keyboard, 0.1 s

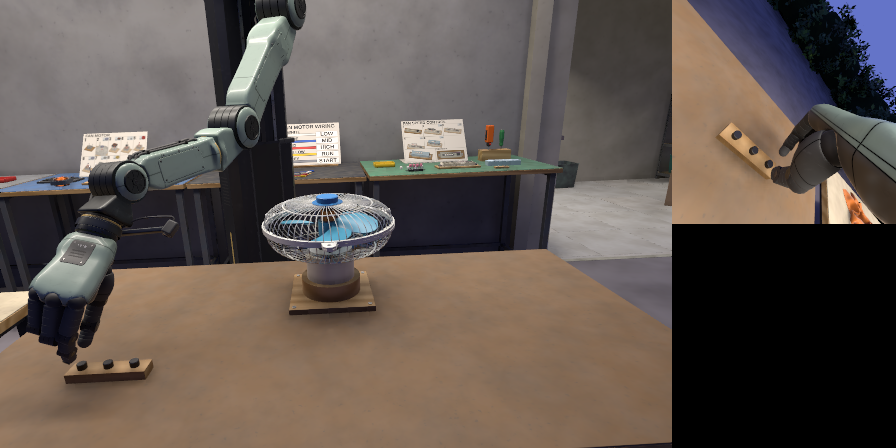R -404 333 518, -26 96 -5, 3 -4 -100, 9, tips 19 36 149, 21 76 150, 8 52 90, -14 49 80. Base. Camera 390, -1 29 96, 100 4 0

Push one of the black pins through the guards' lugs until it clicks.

> f8
